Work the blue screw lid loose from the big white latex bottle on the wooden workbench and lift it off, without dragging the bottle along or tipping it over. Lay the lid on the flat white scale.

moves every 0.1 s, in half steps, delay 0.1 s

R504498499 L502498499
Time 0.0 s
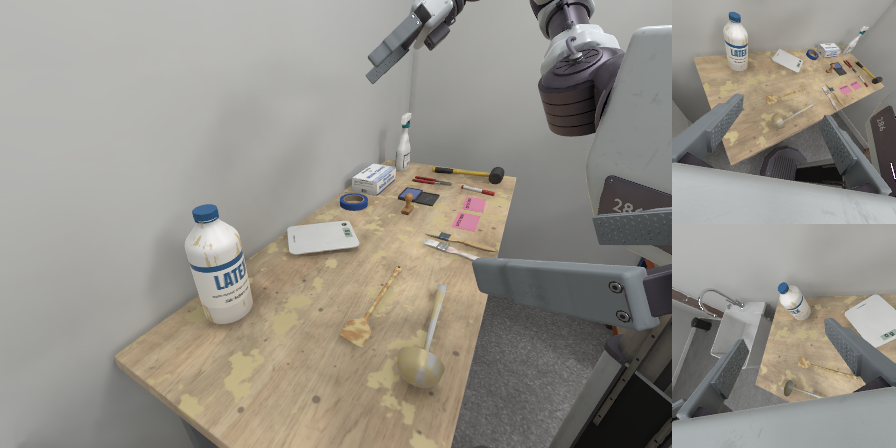C529 R514503409424563484505530595104e618471455 L535526298472552581593493536104e584521196

R502498499
R497500503496500501500
R490500507492502500500
R481502514485504500500 L504500501
R472506517479504500500e469540528
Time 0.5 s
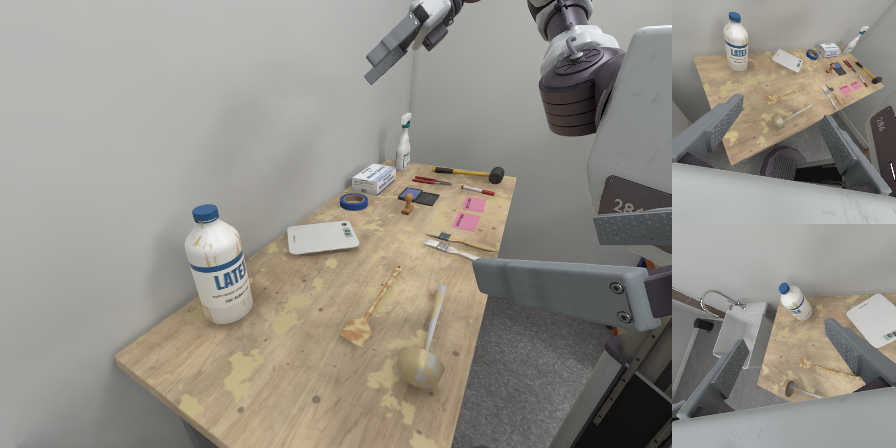C529 R513503409424562483506533594104e617473456 L535526298472552581593493536104e584521196

R462514520475504499500e456554534
R452522521472506498500e444560535
R440532522469506495500e433566535
R432544516468506491500e420572532
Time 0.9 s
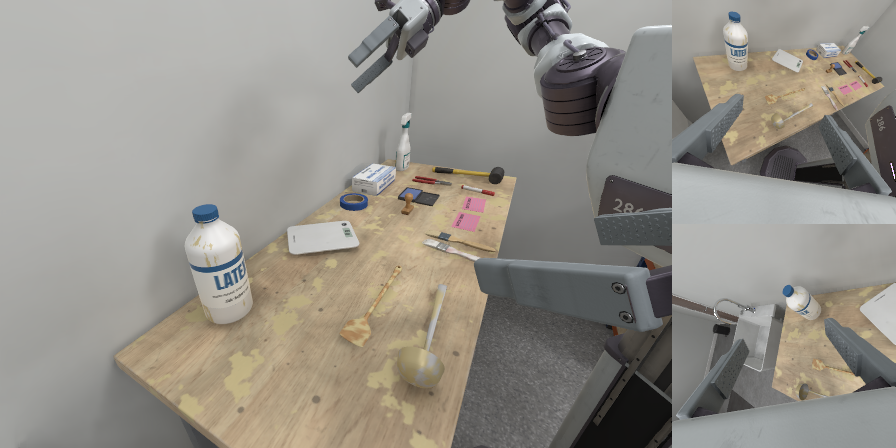C529 R505506413424560475509548587104e609482462 L536526298472552581593493536104e584521196

R423558506469506488500e407572525
R417570493471504486500e392574515
R412580478476502482500e380568504
R409590462481498478500e369562493
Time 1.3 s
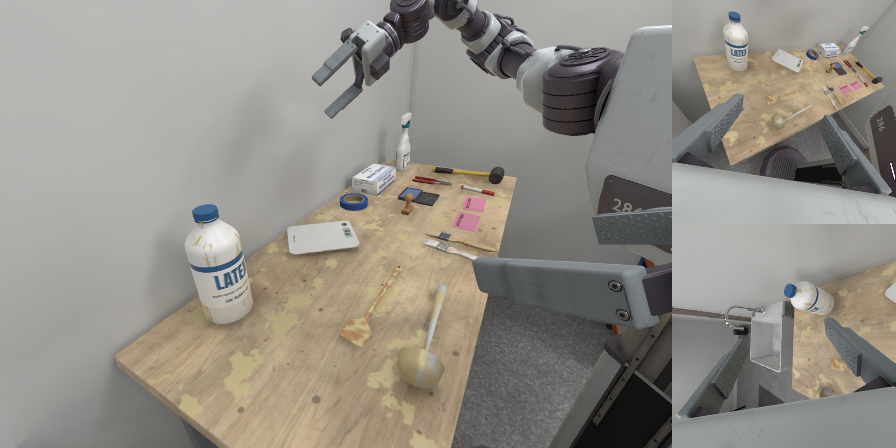C529 R489517415428559464516565574104e591497467 L535526298472552581593493536104e584521196

R409598448488498474500e363548480
R414598434497496476500e358534465
R421600425507494475500e358522450 Le499500498
R429592423516492476500e362508437
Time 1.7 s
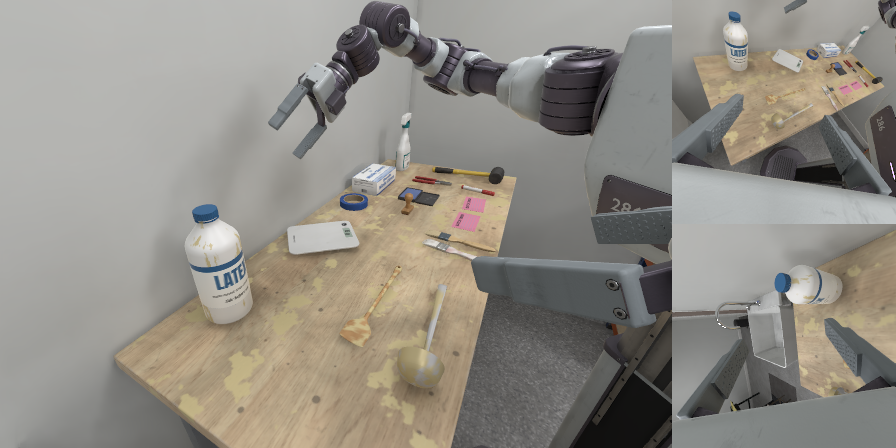C529 R470537405439566457526568568104e565507464 L535526299472552581593493536104e584521196

R435578428523492481500e370488426
R444570437530494483500e382472420
R448556451536494487500e393460413
R451536469541496492500e407454411 L504498499
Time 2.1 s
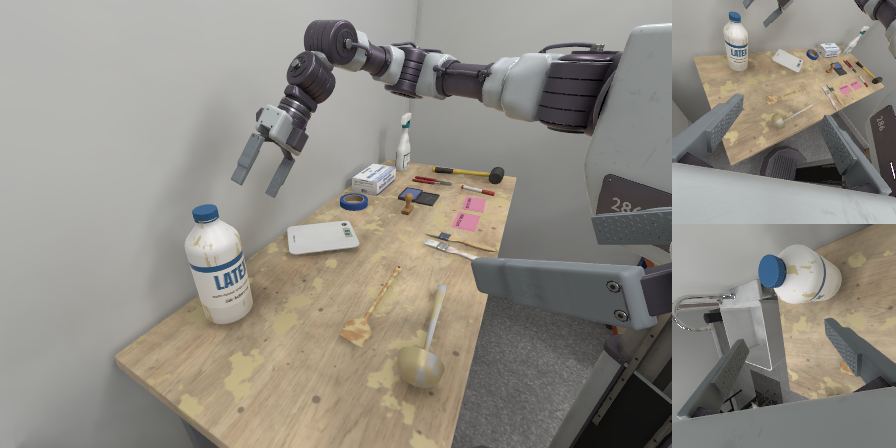C529 R456555391453580464531554578104e539506451 L535526298472552581593493537104e585520196

R456520484543498496500e421448411
R457504496542498500500e437442414
R459488508540500503500e448446417
R463474515539502505500e458450423
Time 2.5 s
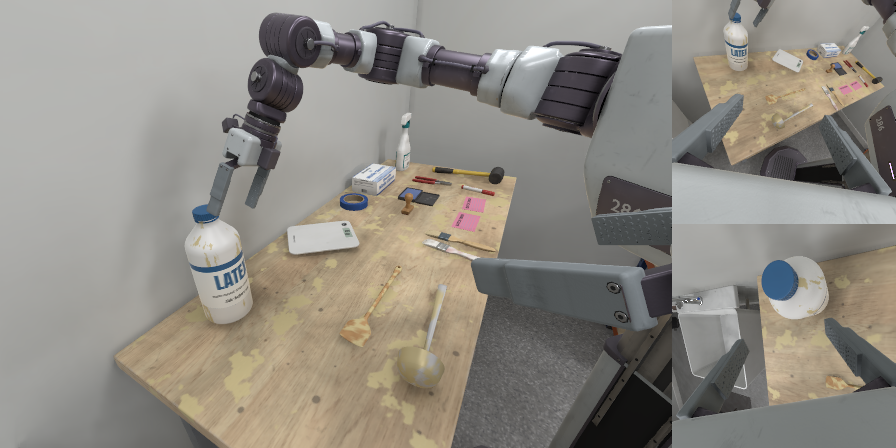C529 R446560387457589486531528591104e523496434 L535526298472552581593493536104e584520196

R468470520535502506500e466454429
R474468518529502506500e479460444
R480468516523502506500e484468453
R487474512516502506500e490478465
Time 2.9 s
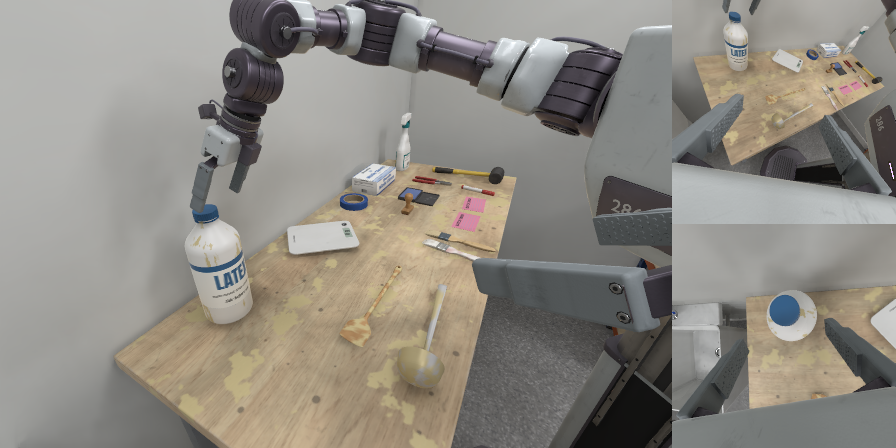C529 R438555391455589509531507595104e518486421 L535526298472552581593493536104e584520196

R494484508509502503500
hold
hold
hold
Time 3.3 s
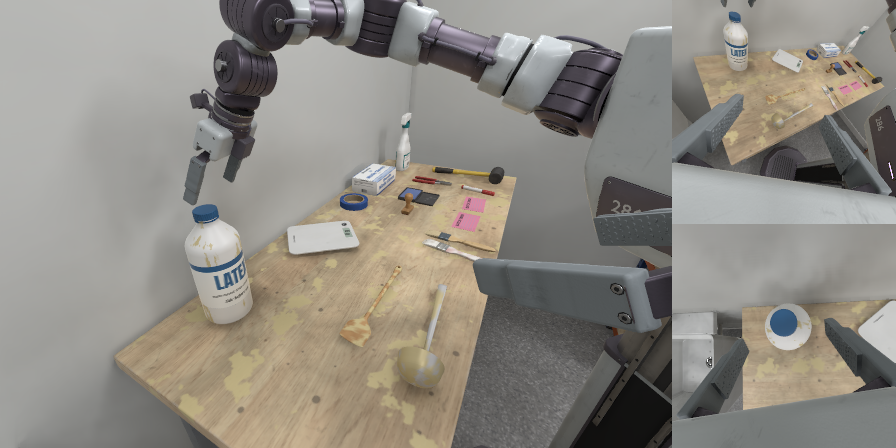C529 R436552392453587516532500595104e517483417 L535526298472552581593493536104e584520196

hold
hold
R506496500
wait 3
R500504500500504500464
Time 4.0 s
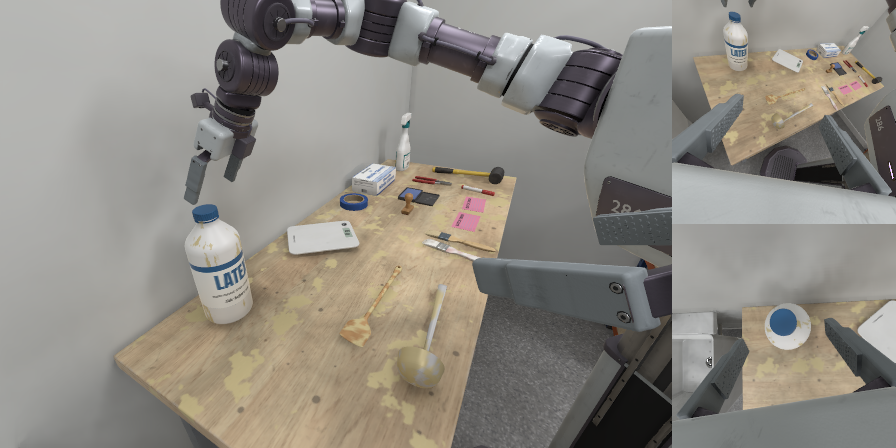C529 R437552392453587516532500595104e517483418 L535526298472552581593493536104e584520196

R496512499500512500500e486500473
R487524500500522500500e478500454
R482532501500530500500e472508440
R480540504500538500500
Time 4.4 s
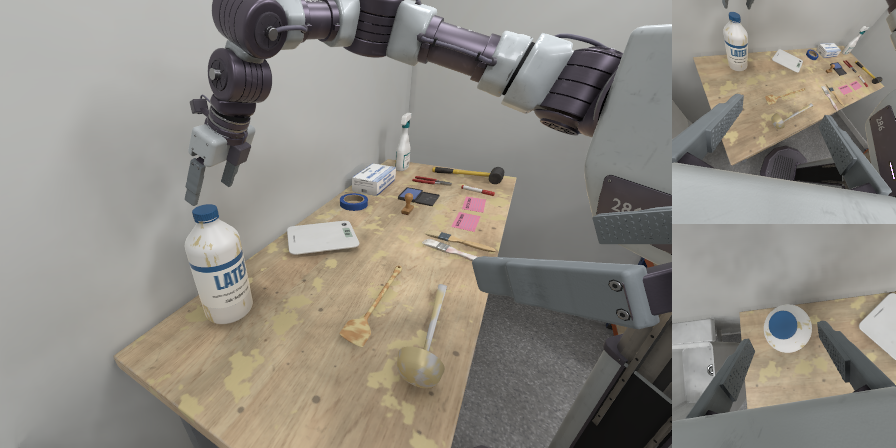C529 R434555392455587521542500591081e515483414 L535526298472552581593493536104e585520196

R481544508501540502500
R483542511501534502500
R486540515500526500500
R491528513500514500500
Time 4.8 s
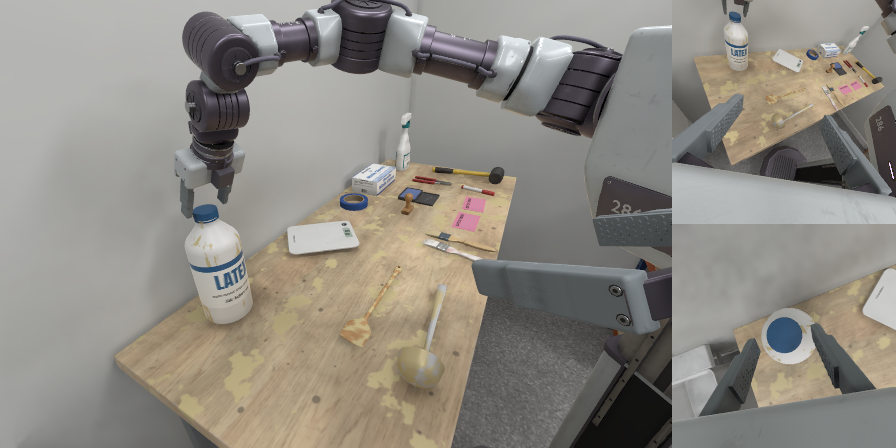C529 R430564394461587531563500578068e509488402 L535526298472552581593493536104e584520196

R497518509501506502460
R499506504501500502460
R502502501500500500460
R502498501500500500460
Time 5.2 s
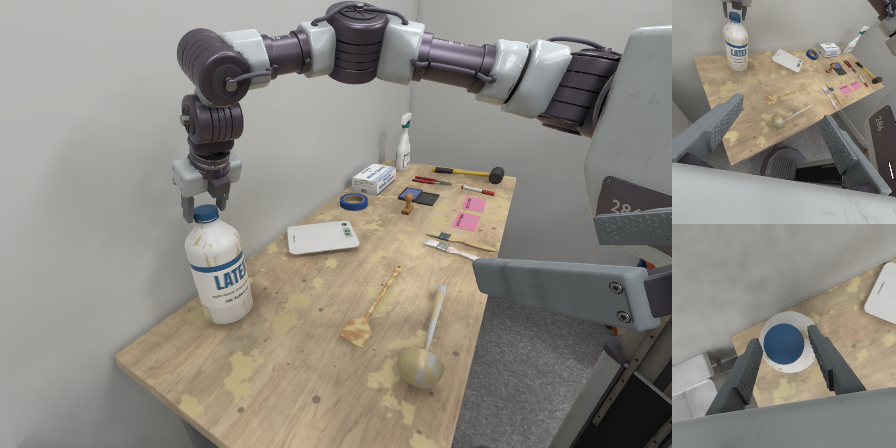C529 R428567395463587533566500575055e507492398 L535526298472552581593493536104e585520196

R502498501500500500460
R504498501500500500490
R504498501500500500490
R504498501500500500490
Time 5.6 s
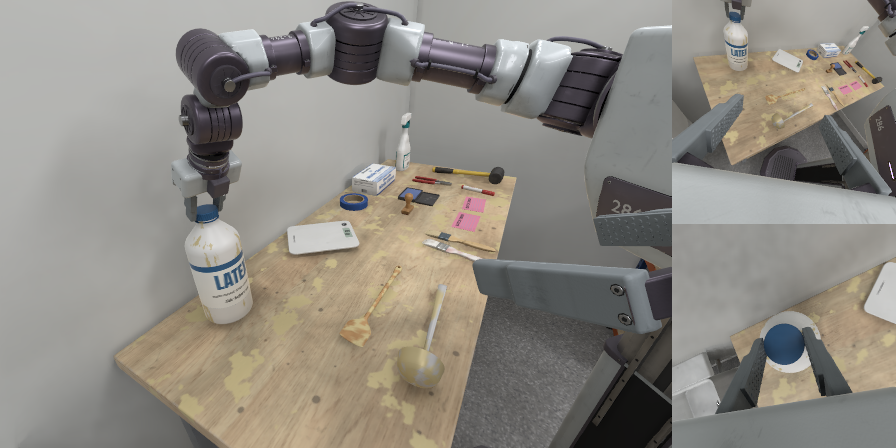C529 R428568395463587533567500575046e507492398 L535526298472552581593493536104e585520196

hold
hold
R504496501 L502500501
R504492501 L497506509501500502500
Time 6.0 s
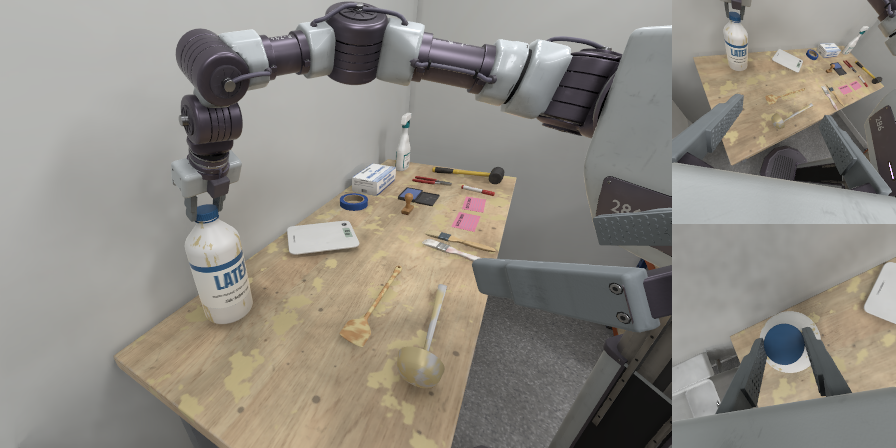C529 R428568395463587533567500575046e507492398 L535526298472552581593493536104e585520196

R504486501 L489516520503498503500
R506476500 L476530538506496505500
R511466501501502502500 L465544556508494506500
R522460498501506502500 L451558575511494507500
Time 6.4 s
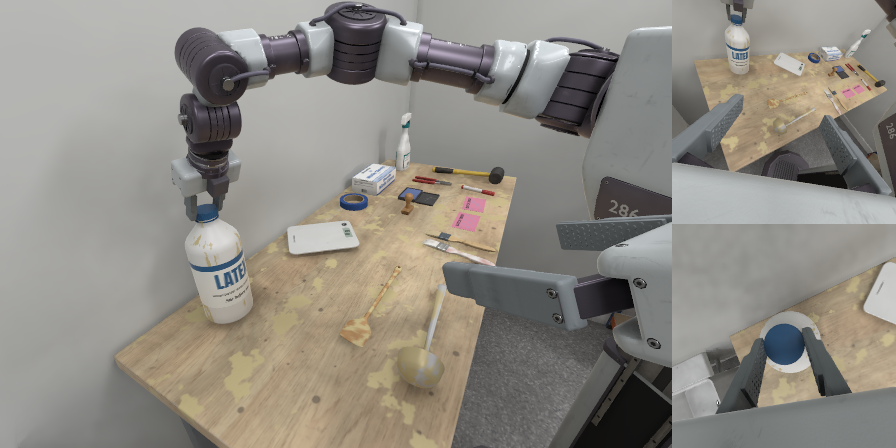C529 R428567396464587533567500575046e507491398 L531531304470549582592494538104e581524198

R538464495501512502500 L444568585514492511500
R562464490501516502500e504476501 L439572591516490512500
R581474491502522499500e511464501 L438572594516490512500
R595478490502524499500e513452496 L434570595516488512500
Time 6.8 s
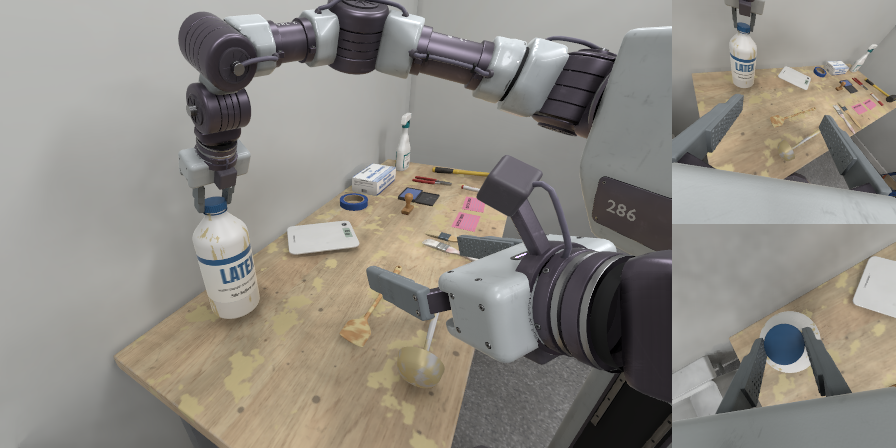C529 R436563395466587536573501568046e509488401 L518545322463539585591496542104e569542210

R603488490502526499500e514452492 L432568595517488514500
R602488491502526499500e515452487 L432566595517488514500
R595490490500526500500e513456481 L430562596519486515500
R579494493500524500500e508466477 L427558597521486515500
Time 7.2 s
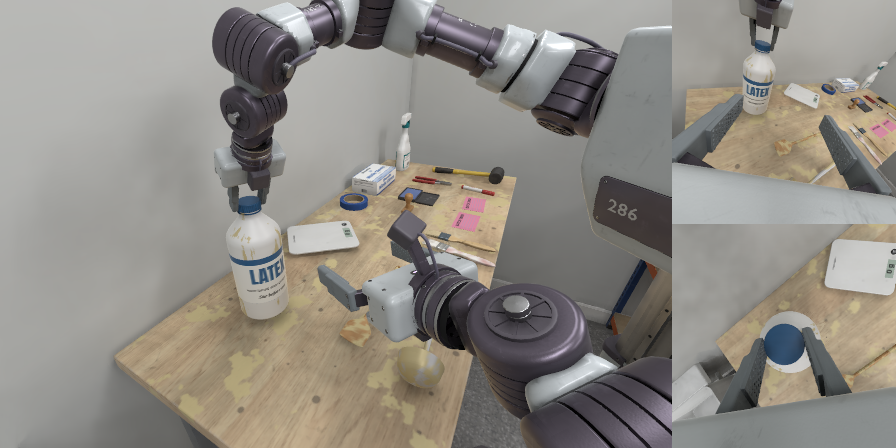C529 R454563394473587542584500554046e512478402 L503559342455525585588498547104e566565230

R561500494502522499500e502478472 L427556597521486515500
R540504494502516499500e497488470 L425548598522484517500
R524508495502510499500e494498473 L426544595522484517500
R511508495e493502477 L433534585517488514500
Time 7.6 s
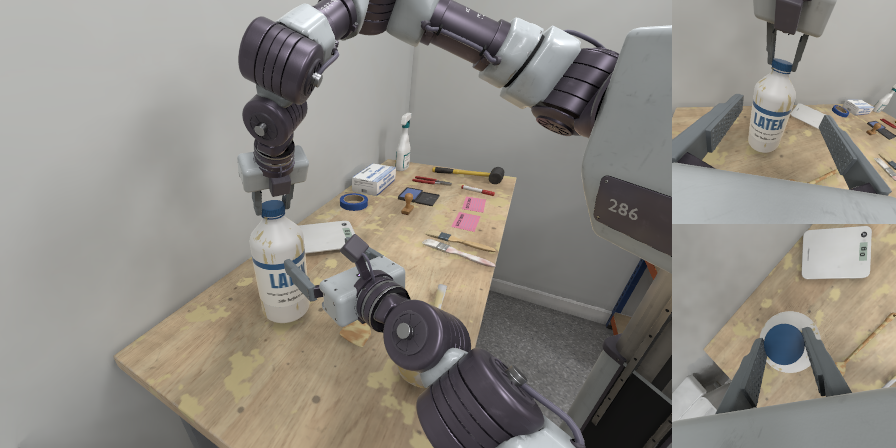C529 R465565393479587545590500543046e514473400 L487570363445508583584499555104e569581256

R507508496501502502500e494502481 L446524572509492508500
R507502496e495504483 L463514551
R507502496e492510488 L480506531
Re494510493 L489502512
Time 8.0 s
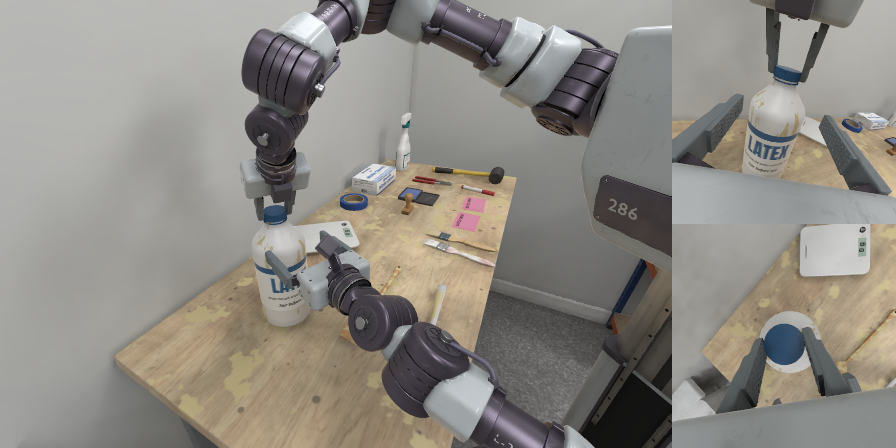C529 R465568393479587545591500541046e514473397 L477574376442500581581500558104e566583274

hold
hold
hold
L504498499
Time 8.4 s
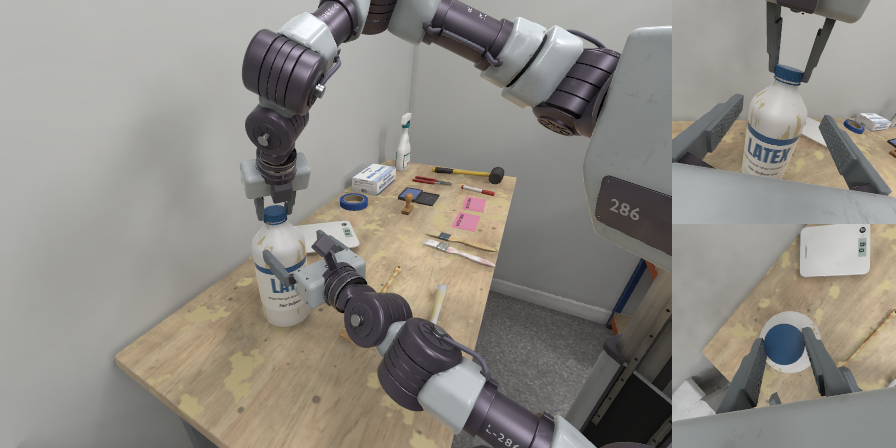C529 R465568393479587545591500541046e513473397 L476575377442501581581500558104e565582277

hold
L501498502
L494496508
L485496521
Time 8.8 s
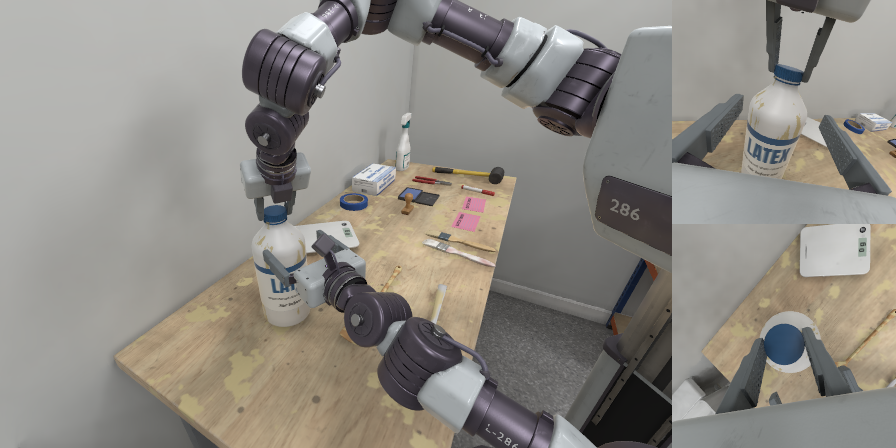C529 R465568393479587545591500541046e513473397 L476575378441501581581500559104e565582277

L475498535
L468496545e458462540
L463498551e449450540
L466500546e454450543
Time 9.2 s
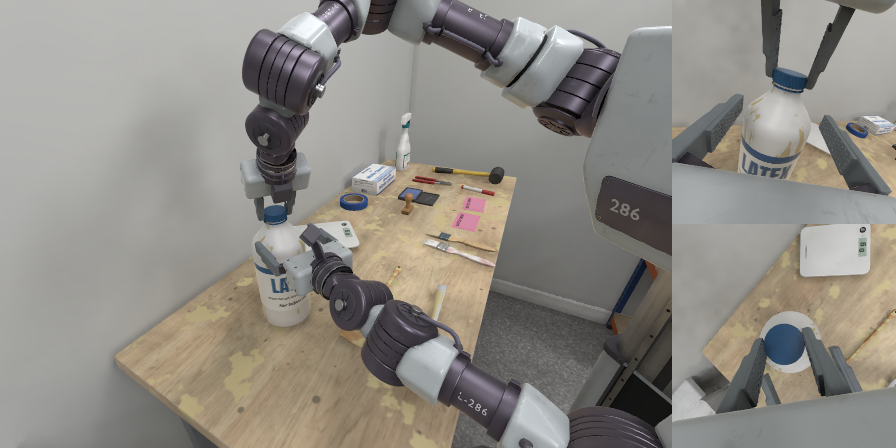C529 R465568393479587545591500541046e513473397 L470575386442500581581500558104e560578283

L470506540e466456546
L479510529e476466538
L490516515e485478527
L497518505e492488517
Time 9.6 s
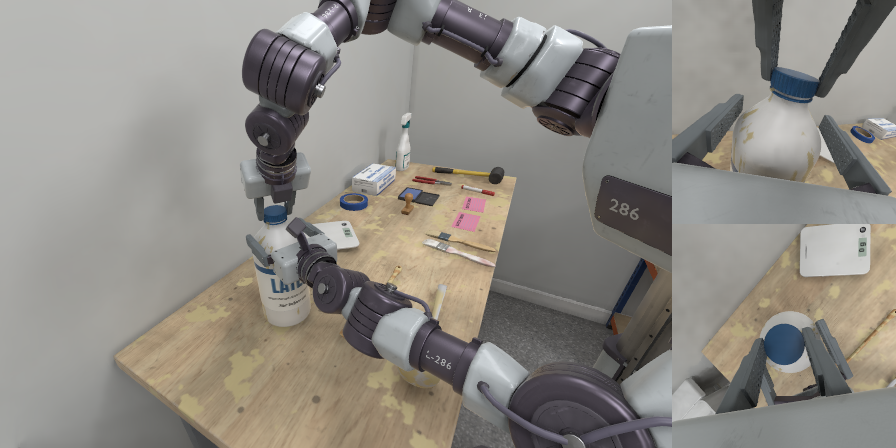C529 R465568393479587545591500541046e513473397 L464576394442500581581500558104e552569291

L500520500
L500522500
hold
L500524500495500497490
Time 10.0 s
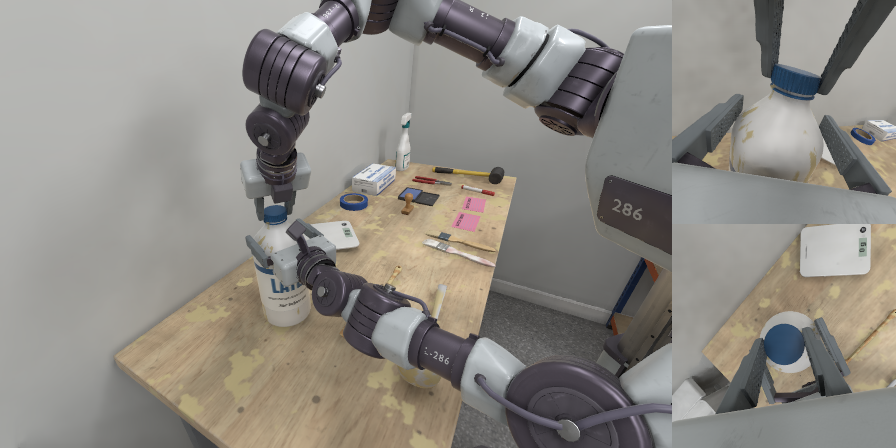C529 R465568393479587545591500541046e513473397 L464577394442498581581500558104e552568293

L500524500495500497490
L500524500495500497490
hold
hold
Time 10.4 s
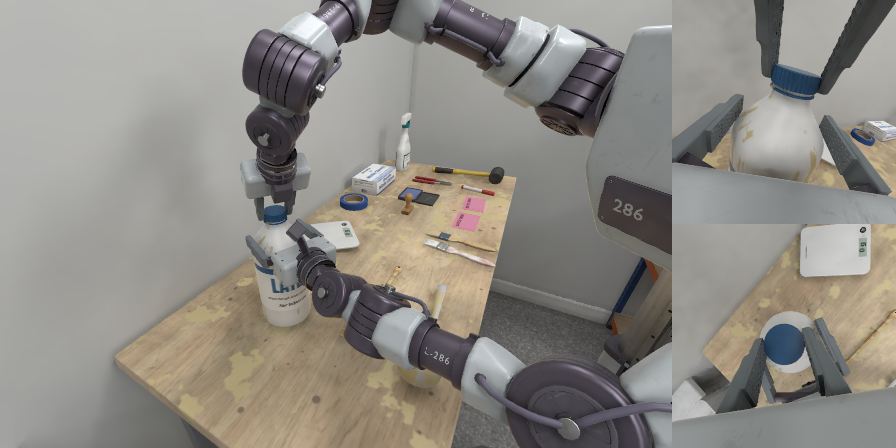C529 R465568393479587545591500541046e513473397 L464577394442497581581500558104e552568293

hold
hold
hold
R503502497500496500500
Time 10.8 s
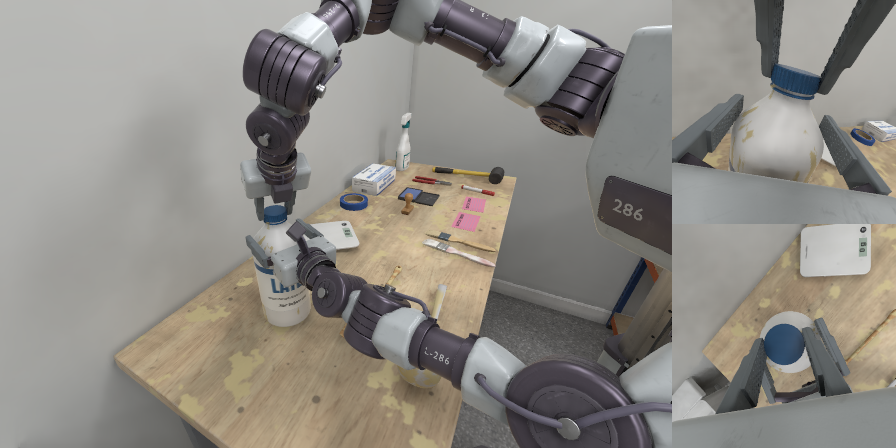C529 R465568393479587545591501541046e513473397 L464577394442497581581500558103e552568293

R503502497500488500500
R503502497501474498500
R501502498501452498500e512492534
R501502496499432498500
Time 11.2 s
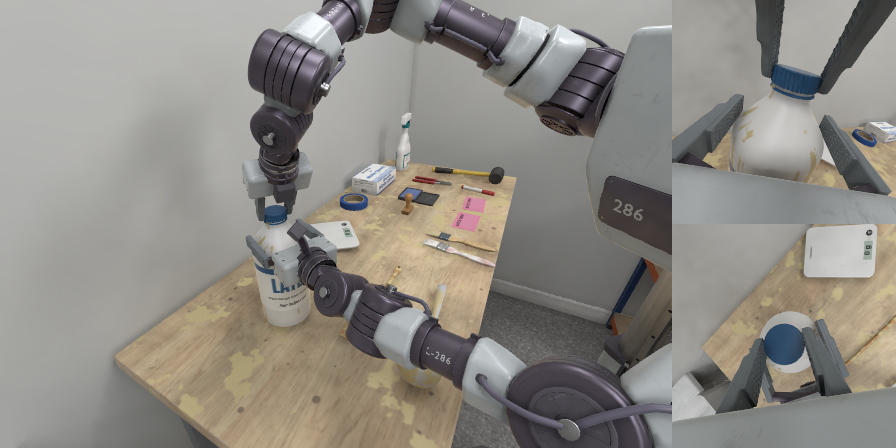C529 R465568393475587543587501549046e514473399 L464577394441497580580500560103e552569293

R501502496501418498500e527512592
R500502494502412499500e532540616
R502502493500410500500e541560630
R502502493502410499500e547572624
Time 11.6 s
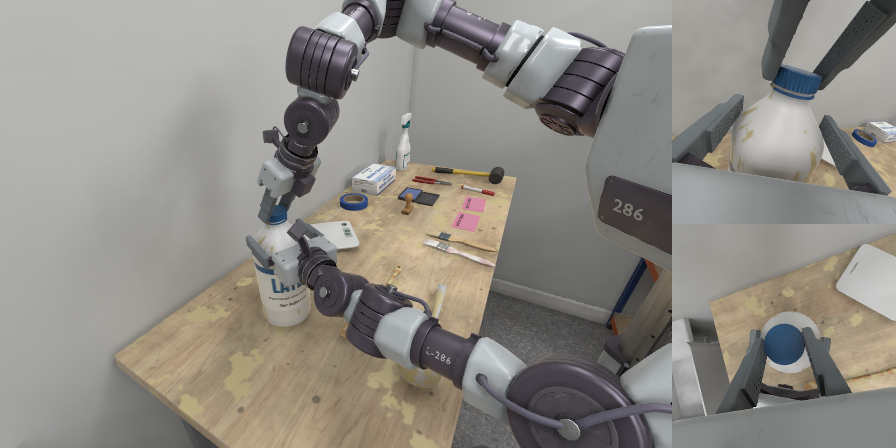C529 R464567392456586524550501587046e520475416 L464577394441497581581500559103e552569293

R504502493502412499500e556578617
R504502493500414500500
R507500494502412499500
R507500494502414499500
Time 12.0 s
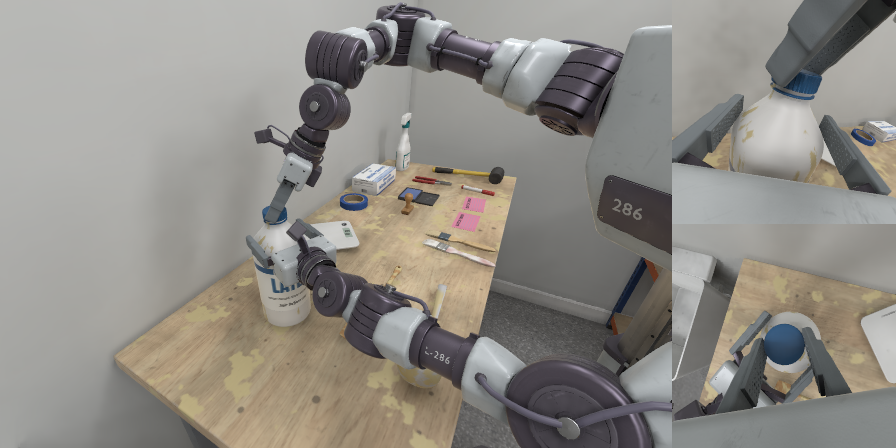C529 R464567391450587495491501600046e531488440 L464577394441497581581500559103e552568293

R507500494502414499500
R507500496502414499500
R509500495501414502500
R510500497501414502500
